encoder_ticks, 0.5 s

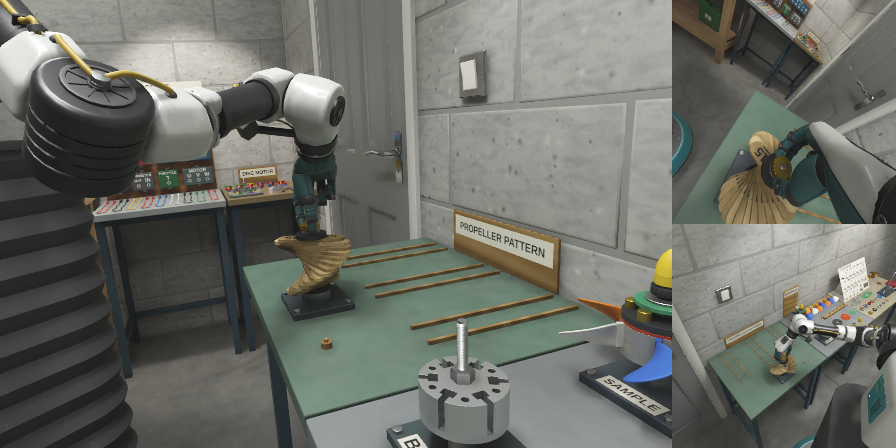R joints -3 49 111 70 -70 -35, 398 -337 151, -1 0 -100, 66 76 -1, 25, tips 12 26 124, 25 65 126, 6 68 126, -10 40 64, -21 39 58. Torso joints 460. Base. Camera -148 -867 322, 74 63 -22, 64 -77 -7
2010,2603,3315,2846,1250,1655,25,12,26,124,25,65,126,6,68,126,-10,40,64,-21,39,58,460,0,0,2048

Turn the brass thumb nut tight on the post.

1918,2524,3420,2469,1309,2140,10,22,66,106,20,42,117,6,45,115,-10,40,59,-20,40,54,460,0,0,2048
